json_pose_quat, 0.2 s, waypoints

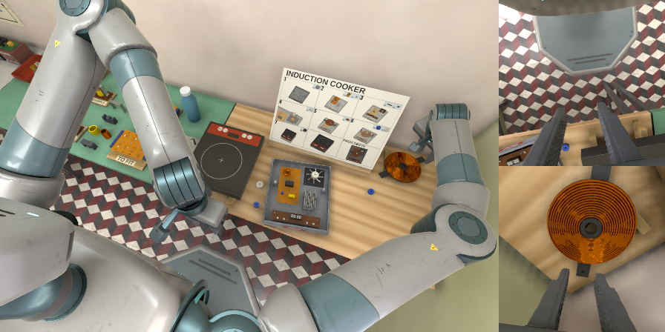R 793 -597 66, 26 -26 -93, 71 71 0, 37. L 260 -58 189, 0 0 -100, 0 100 0, 45. Base. Camera 146 -251 828, 43 22 -87, 40 -92 -3
{"right": {"position": [0.793, -0.597, 0.066], "rotation": [0.170, 0.375, 0.908, -0.071], "gripper": 0.037}, "left": {"position": [0.260, -0.058, 0.189], "rotation": [0.000, 0.001, -1.000, -0.001], "gripper": 0.045}, "base": [0.000, 0.000, 0.000]}

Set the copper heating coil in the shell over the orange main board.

{"right": {"position": [0.795, -0.596, 0.063], "rotation": [0.176, 0.374, 0.908, -0.073]}, "base": [0.000, 0.000, 0.001]}
